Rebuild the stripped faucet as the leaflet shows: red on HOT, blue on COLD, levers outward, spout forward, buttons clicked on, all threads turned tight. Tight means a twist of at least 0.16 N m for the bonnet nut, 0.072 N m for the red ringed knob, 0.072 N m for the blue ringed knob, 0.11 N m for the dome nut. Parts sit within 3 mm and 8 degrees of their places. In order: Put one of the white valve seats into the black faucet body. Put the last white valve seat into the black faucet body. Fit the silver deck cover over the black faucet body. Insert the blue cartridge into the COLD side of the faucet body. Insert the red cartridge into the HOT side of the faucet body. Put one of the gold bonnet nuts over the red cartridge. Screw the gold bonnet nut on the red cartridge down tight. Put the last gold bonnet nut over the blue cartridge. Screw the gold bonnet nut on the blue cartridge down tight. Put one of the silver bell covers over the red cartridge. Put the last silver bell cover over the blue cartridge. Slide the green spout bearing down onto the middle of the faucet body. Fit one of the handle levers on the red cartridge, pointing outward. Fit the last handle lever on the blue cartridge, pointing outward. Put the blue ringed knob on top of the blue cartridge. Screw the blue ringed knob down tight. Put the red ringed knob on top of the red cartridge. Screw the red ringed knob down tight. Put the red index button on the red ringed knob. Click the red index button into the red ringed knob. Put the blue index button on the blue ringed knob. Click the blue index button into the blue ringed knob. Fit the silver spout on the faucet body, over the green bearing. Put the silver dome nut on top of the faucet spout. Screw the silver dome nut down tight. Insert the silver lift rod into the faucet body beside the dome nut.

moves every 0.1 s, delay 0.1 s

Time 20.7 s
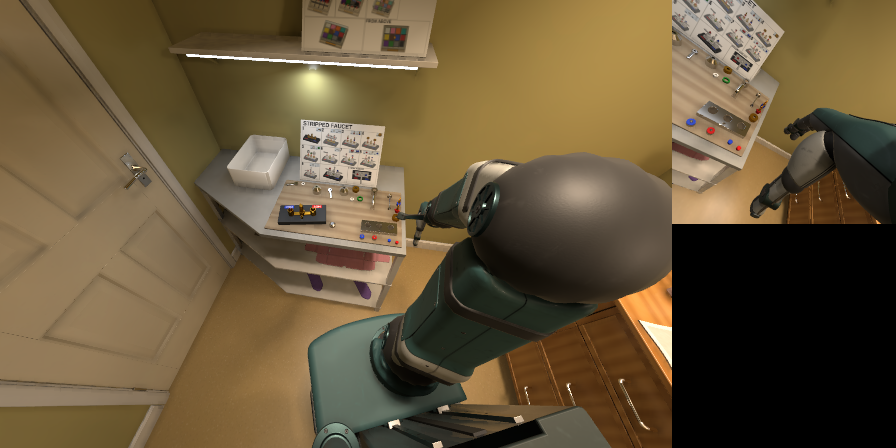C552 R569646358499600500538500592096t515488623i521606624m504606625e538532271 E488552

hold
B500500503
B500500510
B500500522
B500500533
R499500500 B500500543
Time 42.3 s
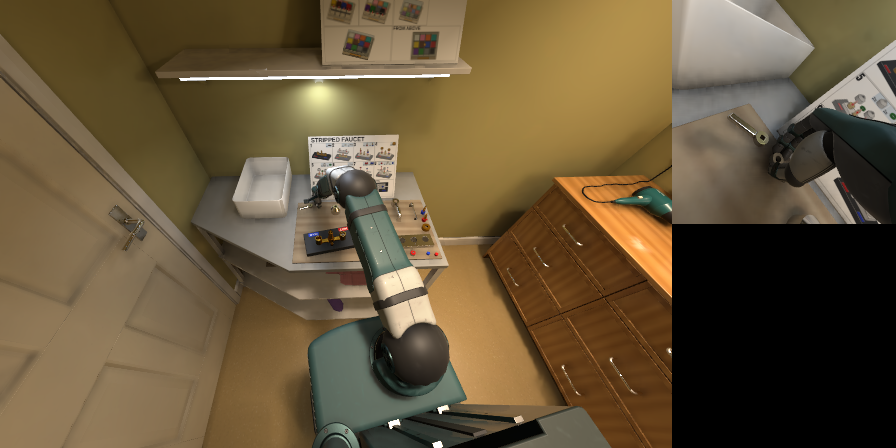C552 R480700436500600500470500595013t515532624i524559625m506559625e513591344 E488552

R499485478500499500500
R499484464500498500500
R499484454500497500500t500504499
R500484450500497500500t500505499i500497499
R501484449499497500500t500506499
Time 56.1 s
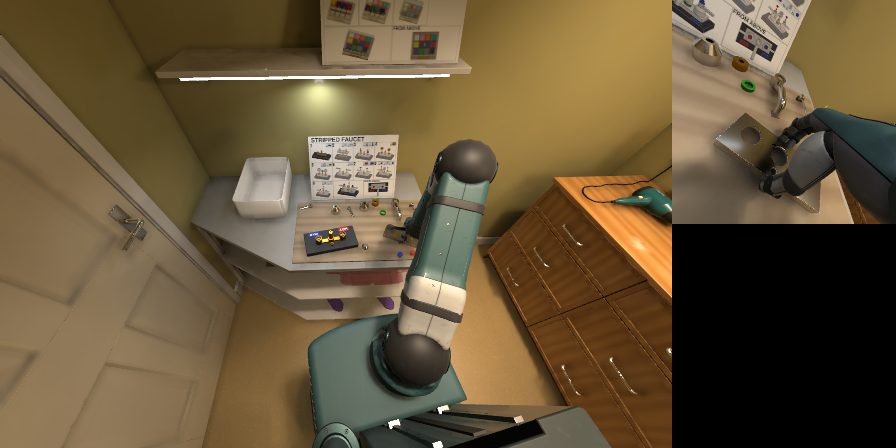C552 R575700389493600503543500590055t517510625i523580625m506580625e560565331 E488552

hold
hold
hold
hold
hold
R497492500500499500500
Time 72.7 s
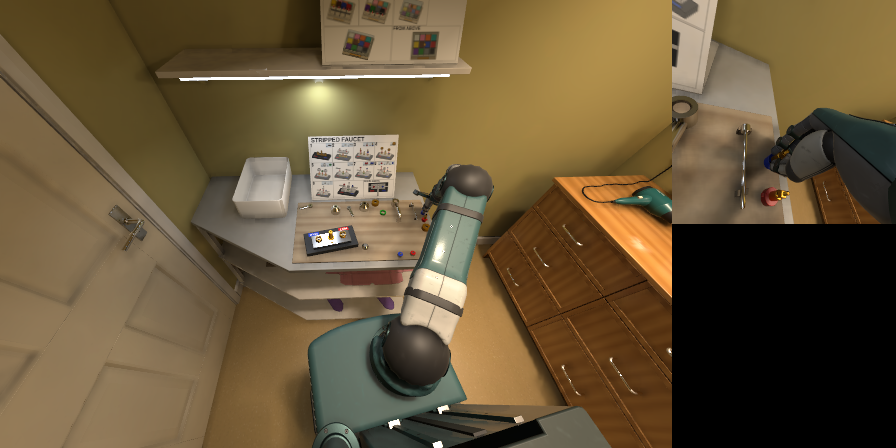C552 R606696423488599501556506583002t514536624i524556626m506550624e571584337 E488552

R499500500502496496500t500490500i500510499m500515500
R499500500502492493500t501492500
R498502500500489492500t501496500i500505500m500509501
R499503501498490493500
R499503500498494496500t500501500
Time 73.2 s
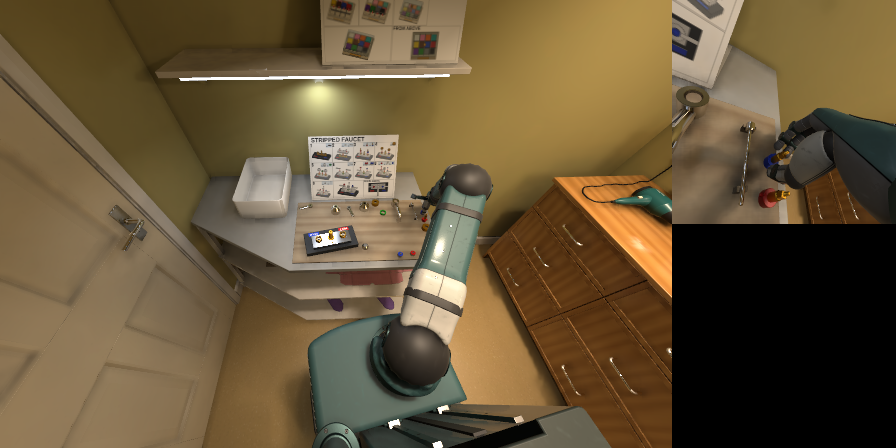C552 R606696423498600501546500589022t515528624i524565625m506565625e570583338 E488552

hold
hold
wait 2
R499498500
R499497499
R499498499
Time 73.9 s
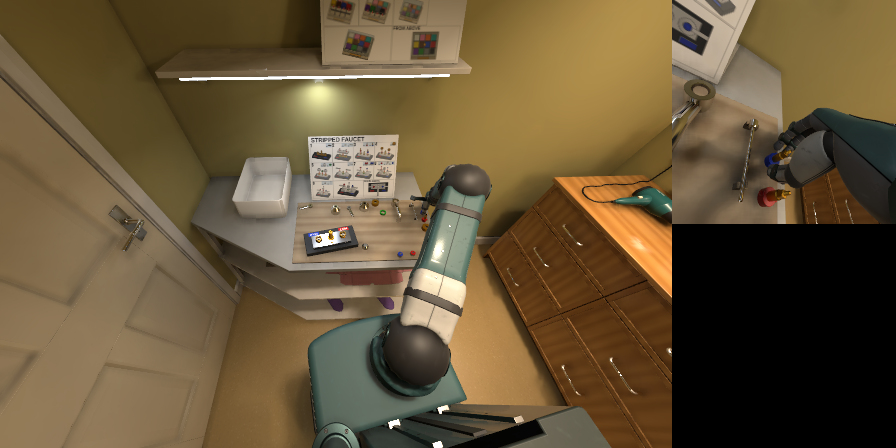C552 R606696423500600500543500590022t515529624i524565626m506565625e570583338 E488552

hold
hold
Rt500505500i500494500m500495500
hold
Ri500493500m500495500
Rt500504500i500493500m500495500
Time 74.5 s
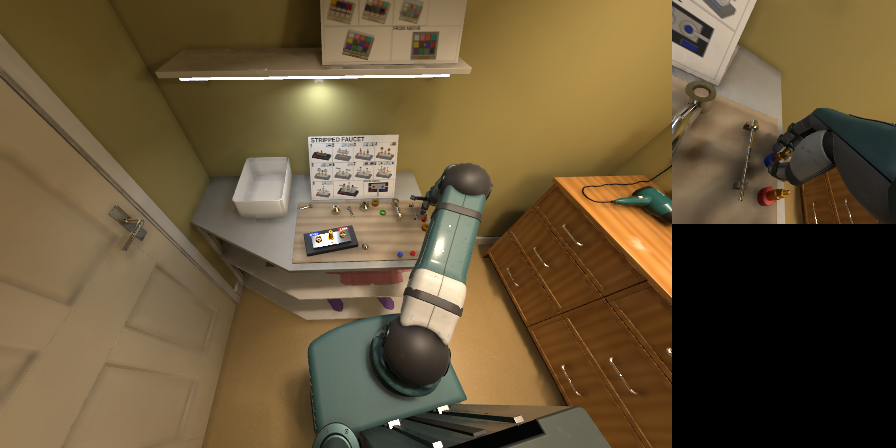C552 R606696423500600500543500590013t515533624i524560626m506561625e570583338 E488552

Rt500504500i500493500m500495500
Rt500504500i499493499m500495500
Rt500504500m500495500
Rt500499500i499498499m500495500
Rt501504499i499497499m500499499
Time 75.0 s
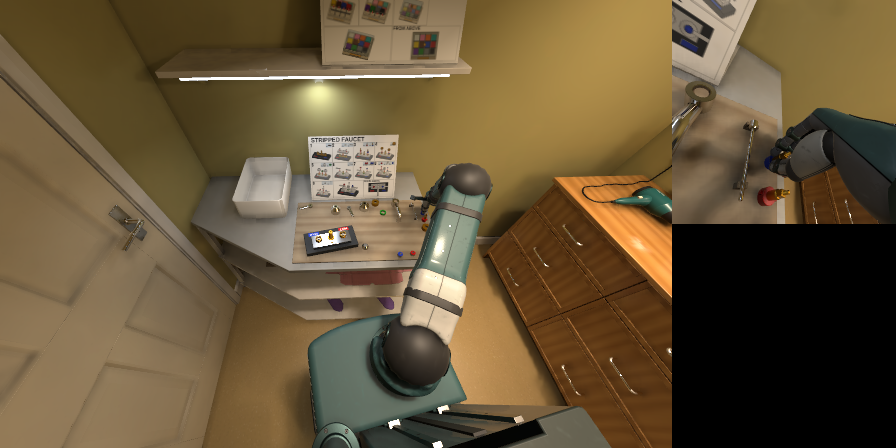C552 R606696423500600500543500590003t515536625i524553626m506554626e570583338 E488552

Rt501507498i499496499
R500500500500501501500t501507498
R502499499502508505500t501505498m500499499
R504499498503515509500
R503499498503512508500t501504499m500498499
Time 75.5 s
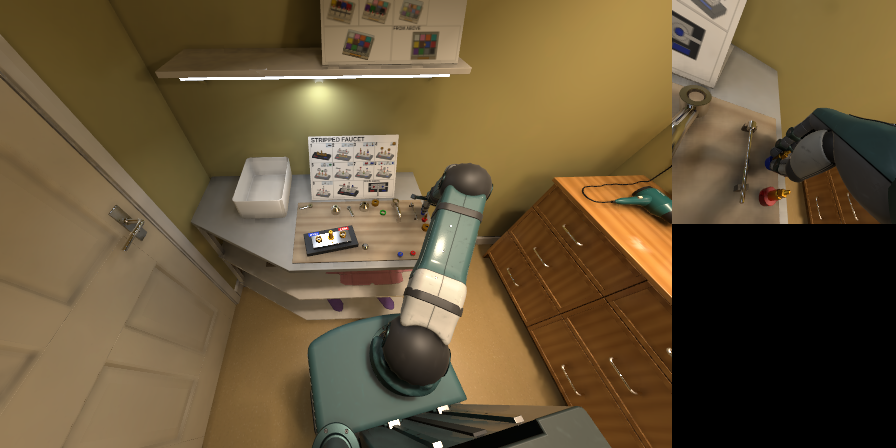C552 R606696423495600502549501587002t515537624i524553626m506555625e570583337 E488552

hold
hold
Rt501505499
Rt501504499i499498499
R499500501t500501500i500499500m500499500
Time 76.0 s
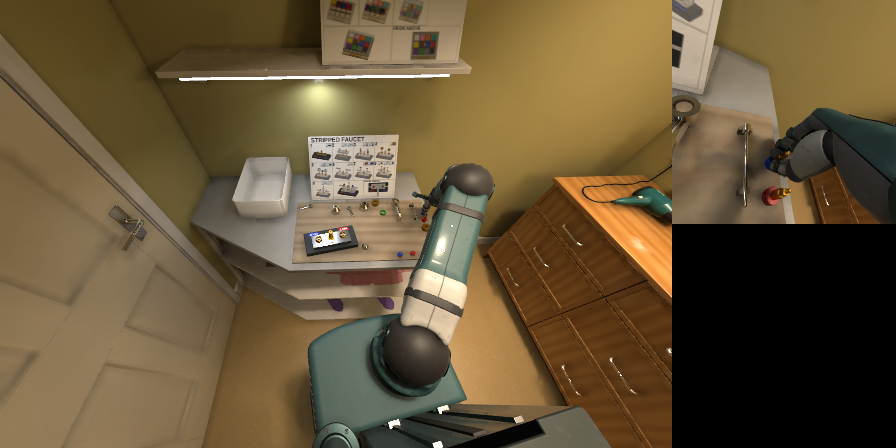C552 R606696423490599505556502583002t515536624i524552626m506555625e570583337 E488552

R498501501500499500500t500499500i500501500m500501500
R498501501t500497500i500503500m500503500
R499500500500499500500t500495500i500505500m500506500
R499500500499496497500t501491500i501514499m500510500
R499500500499492494500t501495500i500510499m500507500
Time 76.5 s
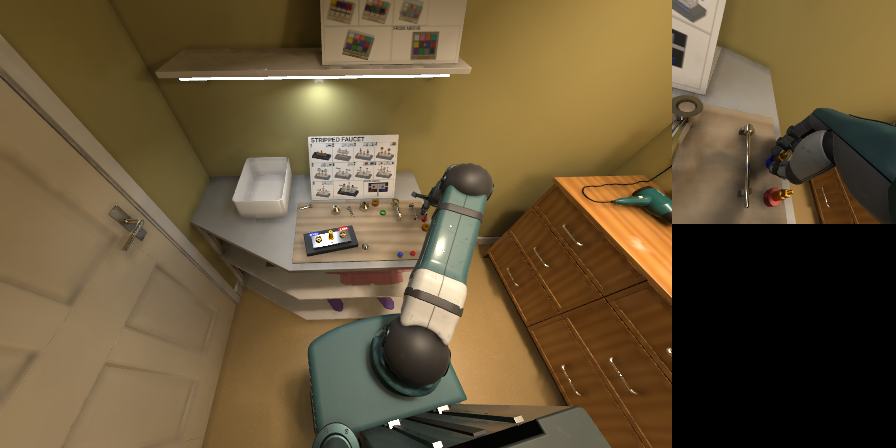C552 R605696423491600504555501584011t514532624i524557626m506559625e570583337 E488552

R499501501498490493500
R499502501497491494500i499501500
R499502500498494496500
hold
R500500500
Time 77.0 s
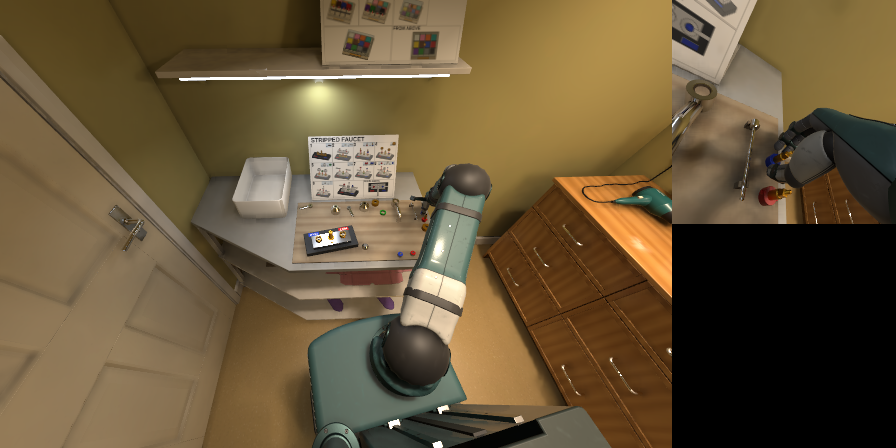C552 R605697423500600500542500591022t515528624i524565625m506565625e570583338 E488552

hold
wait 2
Rt500505500i500495500m500495500
hold
Rt500505500i500495500m500495500
Rt500505500i500495500m500495500
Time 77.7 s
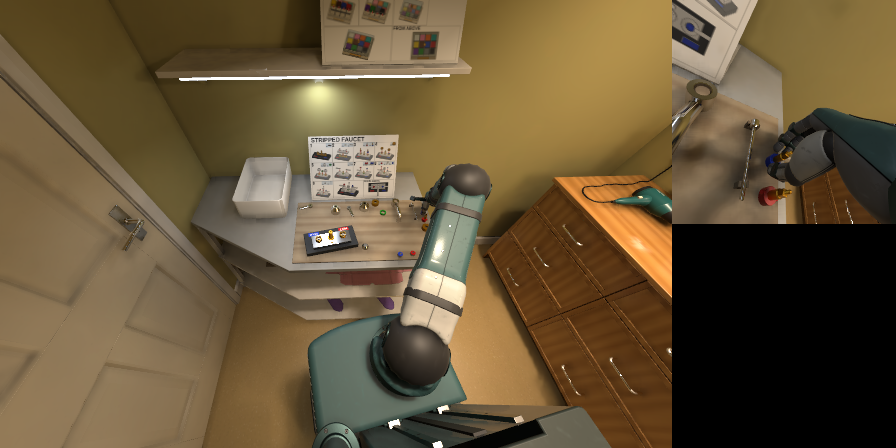C552 R605697423500600500542500591015t515532624i524562625m506561625e570583338 E488552

Rt500504500i500495500m500495500
Rt500505500i500495500m500495500
Rt499500500i500494500m500500499
Ri500494500
Rt500506498i500499499m500496498
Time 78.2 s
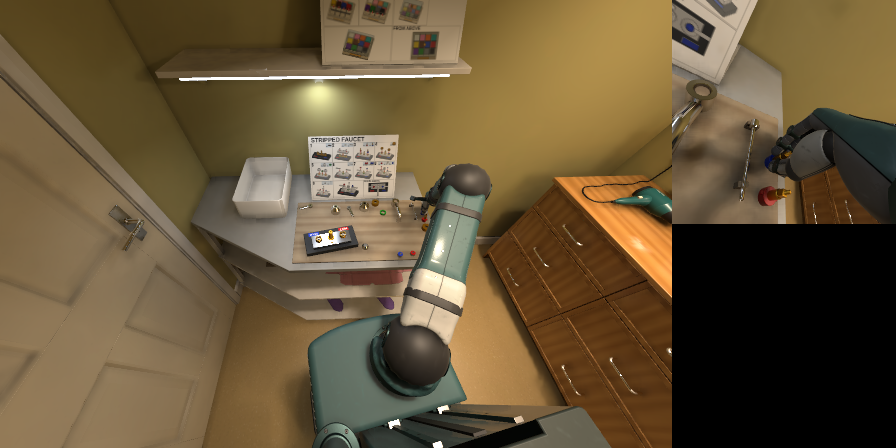C552 R606697423500600500542500591006t515535625i524555626m506558626e570583338 E488552

Rt501508498m500495499
R500499500t501507498m500496499
R500490500m500495498
R497480500i499498500
R485473501500498500500
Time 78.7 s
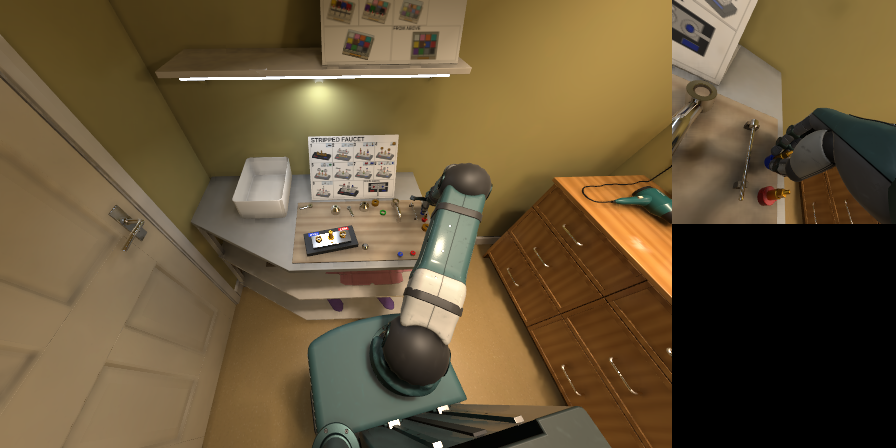C552 R605695423500600500542500591005t516537624i524555625m507558626e569582337 E488552

R470472502500495500500i499498499
R458478502500493500500
R451486501500492500500
R448492500499492500500
R447494498499492500500m500498500
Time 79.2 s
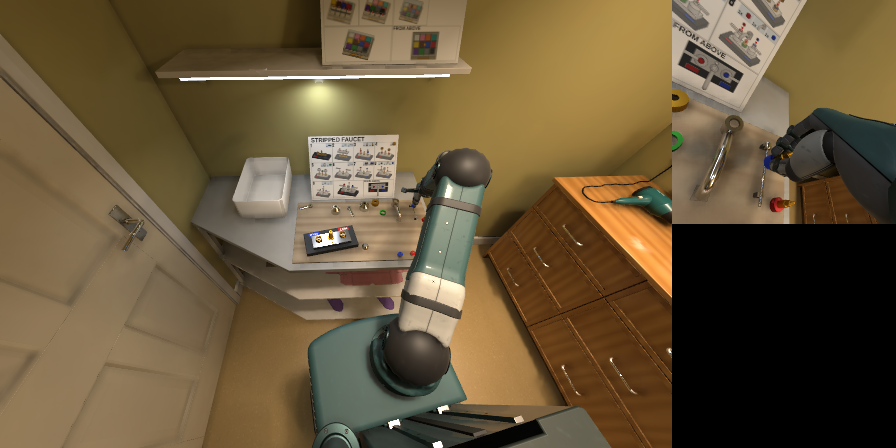C552 R587683424500600501532499595003t516537624i524554625m507556625e559570334 E488552

R446494496500491500500
R446494494500491500500
R446494492500491501500
R447494491500492501500
R447494489500491500500
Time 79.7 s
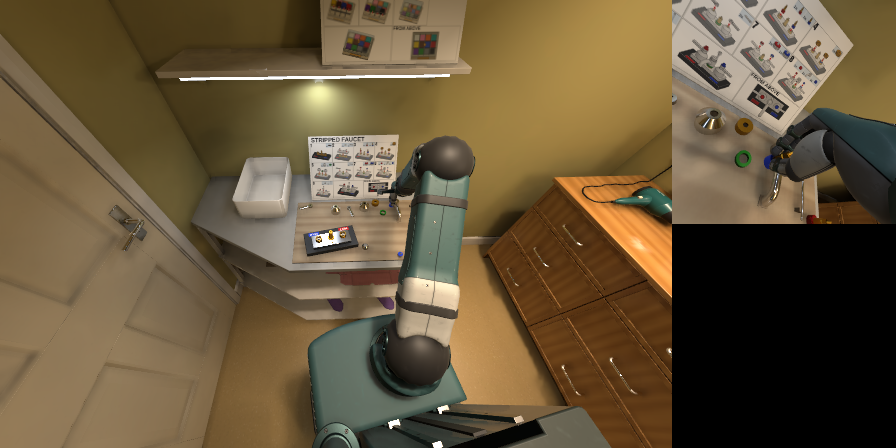C552 R559680421500600501517499599003t516537624i524555625m507556626e547563332 E488552

R448494487499491500500
R449494484499491500500
R449494482500491500500t500506499m499498499
R449493481500491500500t500506498
R450494479500491500500t500507498i500497499m499497498
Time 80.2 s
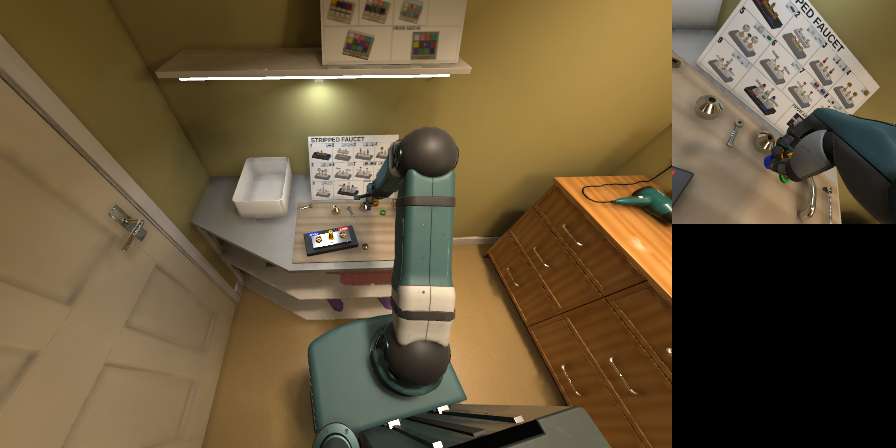C552 R536678414500600500502500600003t516537624i524555625m507556626e538558328 E488552

R451494477500490500500t500506498
R452493475500490500500t500506498
R453493472499490500500
R454493470499490500500
R456493469500490501500
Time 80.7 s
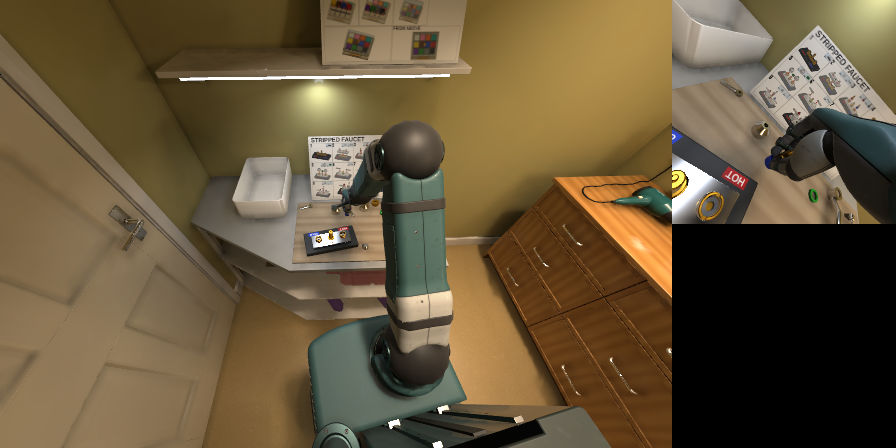C552 R511674402500600500484500599002t516538624i524554625m506556625e528551321 E488552

R457494468500490501500
R459496466499490500500
R462499466499490500500
R468509470500492500500
R476517476500494501500
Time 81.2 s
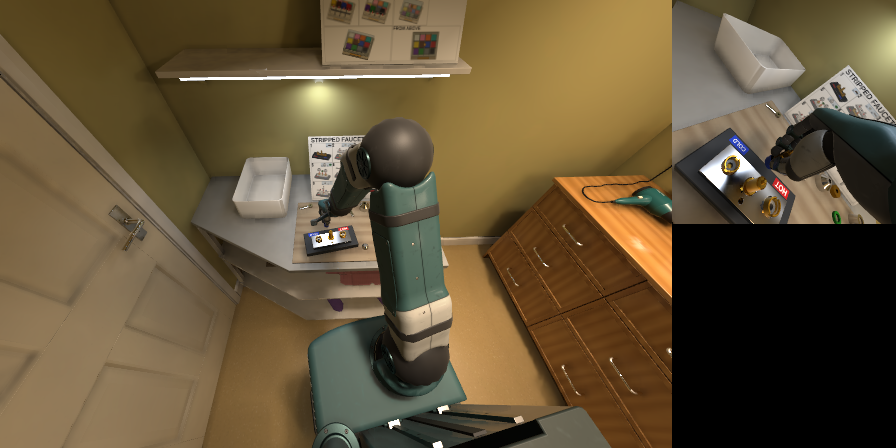C552 R490672385500600500466500594002t516538624i524554625m506556625e520546312 E488552

R486522485499496500500t499505498m500497499
R494519494t499504499m501498500
R498512499
hold
Ri499499500
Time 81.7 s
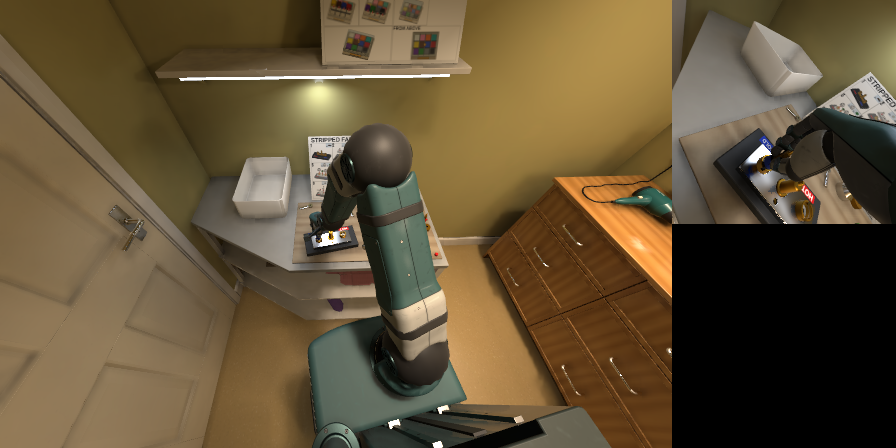C552 R484681378500600500460501592002t515538624i524554625m507556626e515550315 E488552

hold
hold
R500500500502500501500
R501501500504499501500
R501502500505498500500
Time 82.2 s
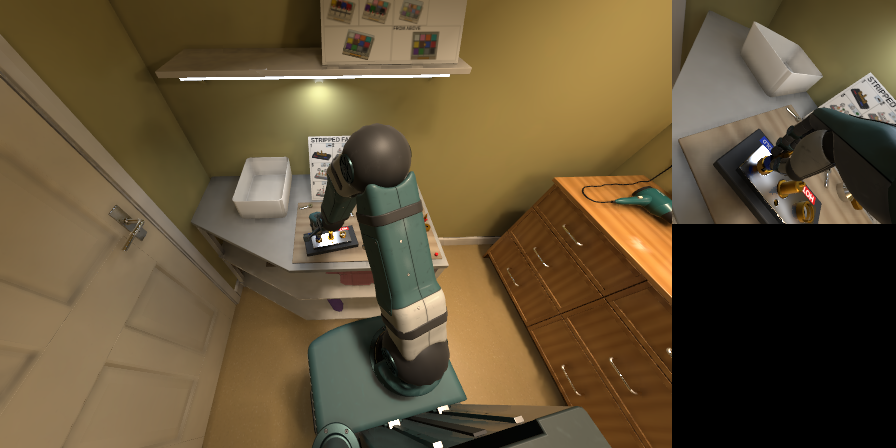C552 R483681378500600501460499592003t515538624i524554625m507557626e515550315 E488552

R501502501504498500500
R501502501504498500500
R501502500504499500500
R501503500504499501500
R501504500503499500500
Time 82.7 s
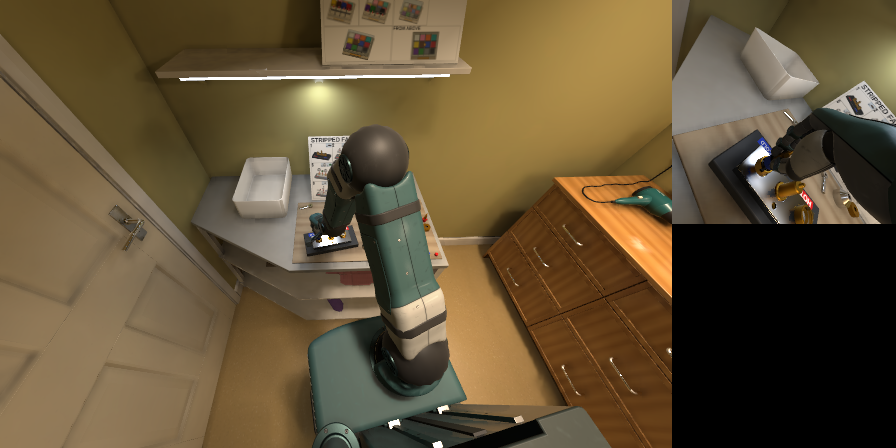C552 R484682379499600509457491590003t515538624i524554625m507557626e515552317 E488552

R500506500502499500500
R500508500
R500509500t501505498m499496498
R500509501499501500500t501506498i500498499
R501508501498501500500t501507498
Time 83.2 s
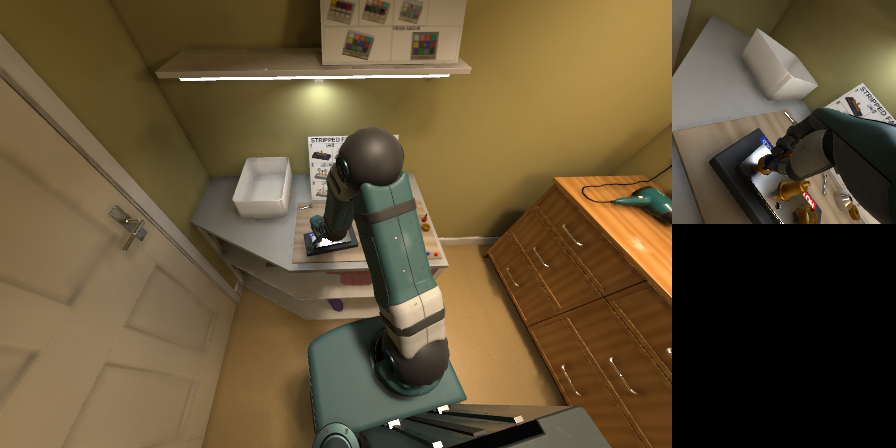C552 R484684379499599512456489589003t515537624i523553625m507556626e514553319 E488552

R501509501497501499500m500498499
R501509500496501499500t501508498
R501510500496501499500m500497499
R501510500496502500500
R501511500496502500500
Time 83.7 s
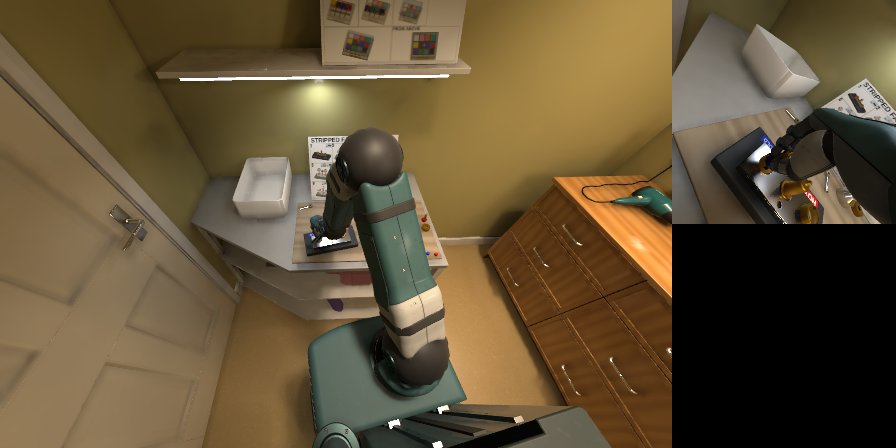C552 R484685379499600508457492590002t515537624i524554625m506555626e514554320 E488552

R501512500496501499500
R501512499496501499500
R501513499496501499500
R501513499496501499500
hold
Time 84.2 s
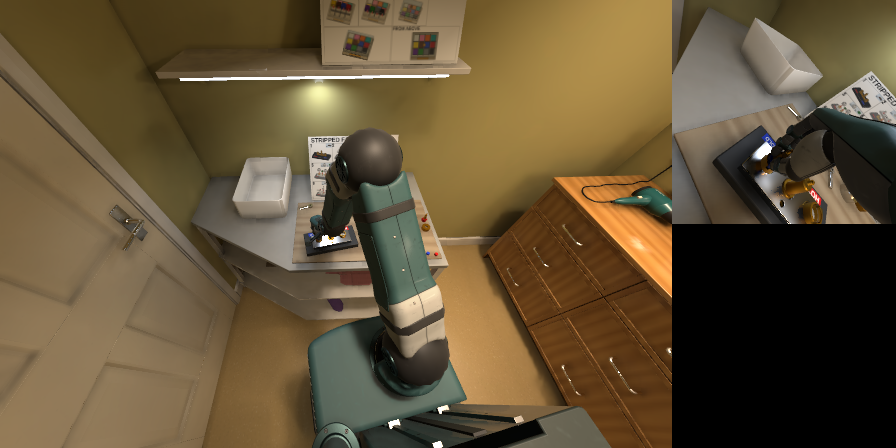C552 R484686380499600503460497591002t515537624i524553625m506555625e514554320 E488552

hold
hold
hold
hold
R502513497
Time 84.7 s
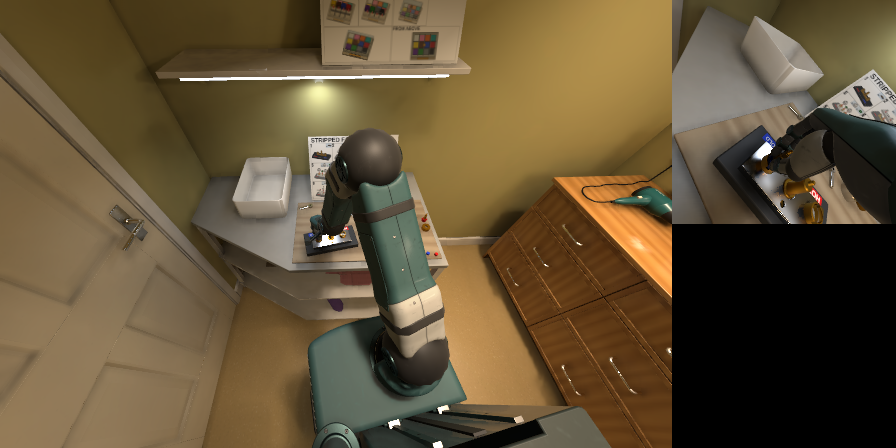C552 R484686380499600502460498592002t515537624i524553624m506555625e513554320 E488552

R502515496
hold
hold
hold
hold
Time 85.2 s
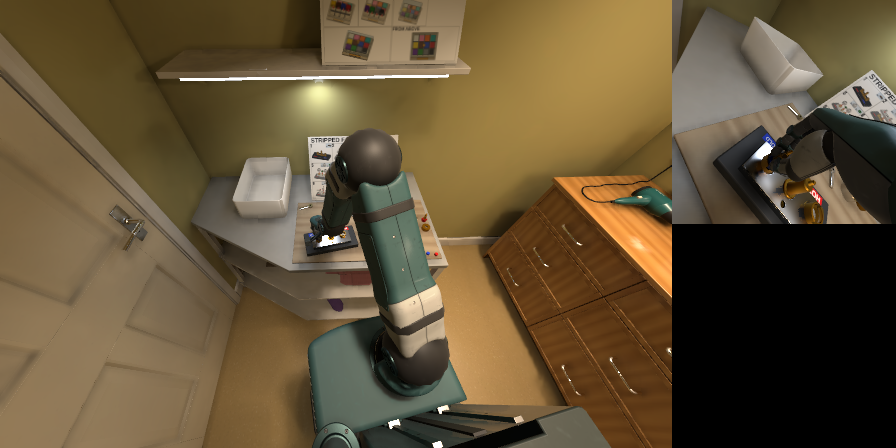C552 R483686380499600503460497592002t515537625i524553624m506554625e513554321 E488552

hold
R502511497
R501508498
R501505498
R501502499
R500502499
Rt500506498i499498499
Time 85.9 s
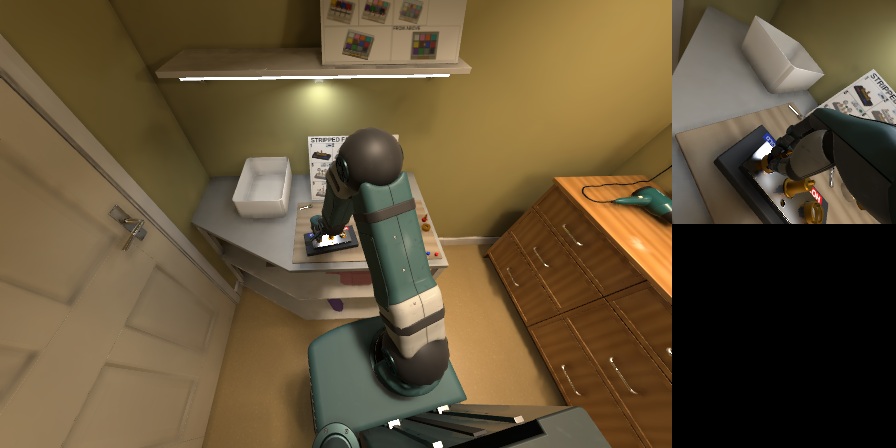C552 R484685379500600501460499592002t515538624i524554625m506555625e514553319 E488552

R501502500
hold
Rt500505499
Rt500502500i500499500m500499500
Rt500499500i500501500m500501500
Rt500497500i500504500m500504500
Rt500495499i500506500m500506500
Rt500489499i501513500m500513500
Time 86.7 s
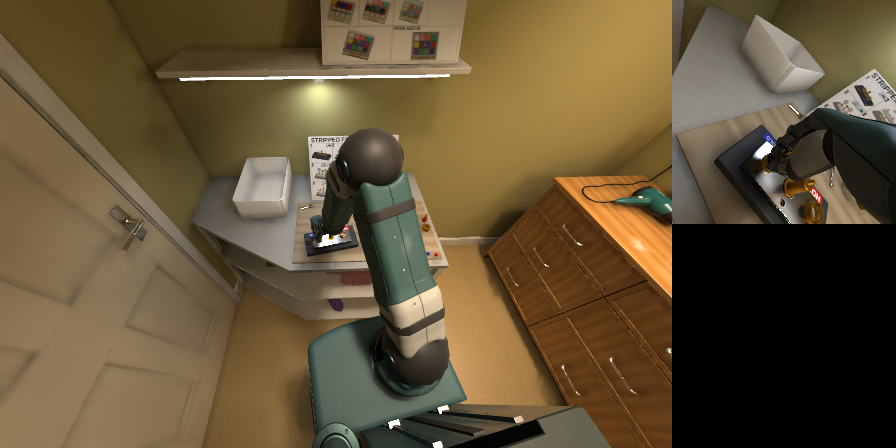C552 R484686379500600501460499592004t515536625i524554624m506556625e514554319 E488552

Rt500492500i501514501m500513501
Ri500508501m500512501
Ri499502500m500502500
R499500499i499499500m500498500
Rm500496500
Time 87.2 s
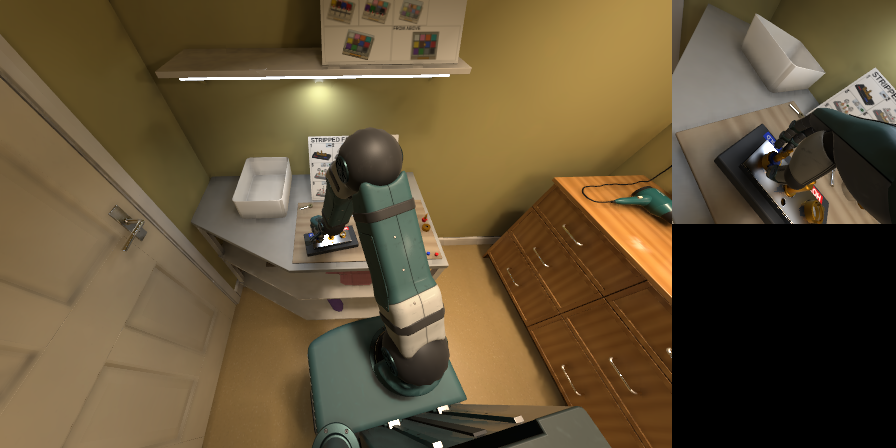C552 R484686379500600501460499592028t515527624i524568625m506570625e514554319 E488552

R500500500
hold
hold
R500498500
R500490500
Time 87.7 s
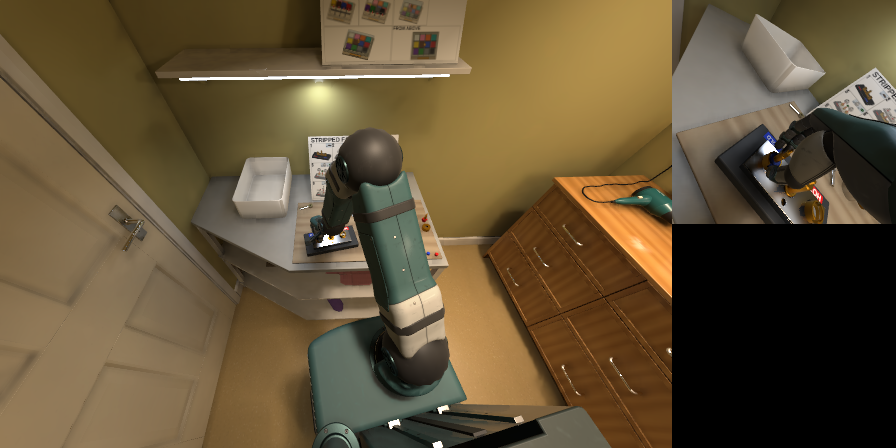C552 R484686379500600501460499592026t515526624i524567625m506567625e514554319 E488552

R501480501500501500500
R509472508500503501500
R519471516500507501500
R530480525499510501500
R538492530499513502500
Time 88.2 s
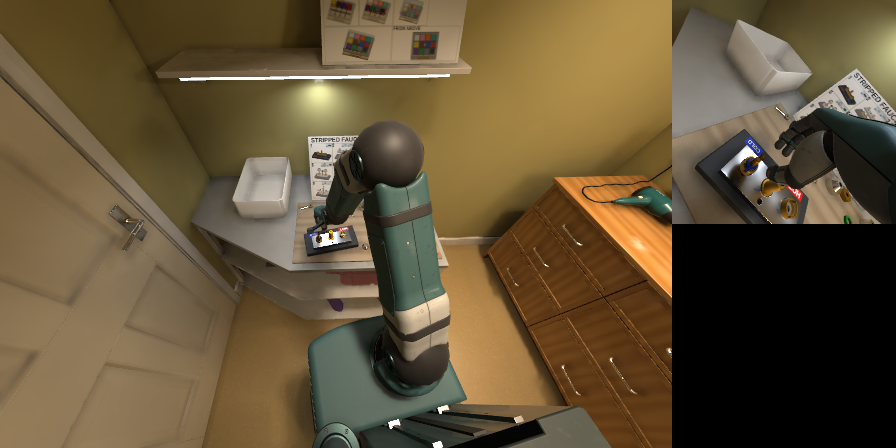C552 R489674383499600501467499594026t515526624i524567625m506567625e518548314 E488552

R543499532500514502500
R546501531500514502500
R548501528500514502500
R549501526500514502500
R550501524500513502500
